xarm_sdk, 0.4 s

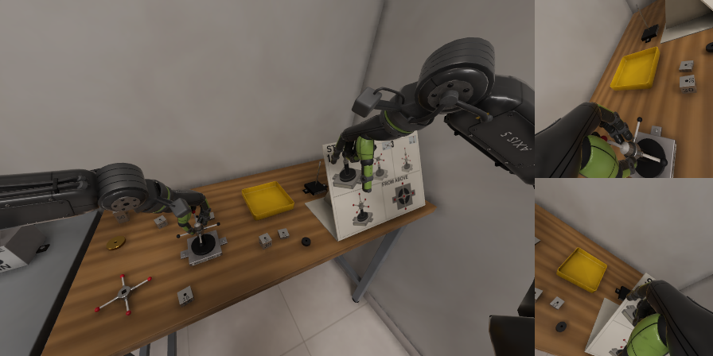R 394 -296 1124, 0 0 -100, 100 0 0, 72, tips 15 -12 123, 15 105 124, 6 44 74, -10 41 67, -22 39 59. L 481 65 964, 0 0 -100, -78 63 0, 21, tips 14 -29 124, 24 -65 125, 6 -66 126, -10 -40 66, -22 -39 60. Base. Camera 107 -25 1343, 80 -22 -56, -27 -96 0
right.set_servo_cartesian([394.3, -296.3, 1124.3, -179.9, -0.1, 90.0])
right.set_gripper_position(636)
right.move_thumb(15.1, -12.3, 123.0)
right.move_index(15.1, 105.4, 123.7)
right.move_middle(6.2, 43.7, 74.3)
right.move_ring(-9.8, 40.6, 66.7)
right.move_little(-21.6, 38.8, 59.4)
left.set_servo_cartesian([480.9, 65.1, 963.8, 180.0, 0.0, -129.2])
left.set_gripper_position(189)
left.move_thumb(14.3, -28.8, 124.1)
left.move_index(23.6, -64.6, 124.9)
left.move_middle(5.9, -65.7, 125.5)
left.move_ring(-9.8, -40.1, 65.7)
left.move_little(-21.5, -39.3, 59.6)
base.move(0.0, 0.0, 0.0)

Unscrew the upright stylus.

right.set_servo_cartesian([394.3, -296.2, 1124.3, -179.9, -0.1, 90.0])
right.set_gripper_position(635)
right.move_thumb(14.9, -12.0, 123.1)
right.move_index(15.0, 105.7, 124.2)
right.move_middle(6.1, 44.0, 74.3)
right.move_ring(-9.8, 40.6, 66.5)
right.move_little(-21.5, 38.8, 59.4)
left.set_servo_cartesian([482.4, 65.4, 964.5, 179.9, -0.2, -163.8])
left.set_gripper_position(188)
left.move_thumb(14.5, -28.9, 124.1)
left.move_index(23.6, -64.2, 124.9)
left.move_ring(-9.9, -39.9, 65.7)
left.move_little(-21.2, -39.5, 59.0)
base.move(0.0, -0.1, 0.0)
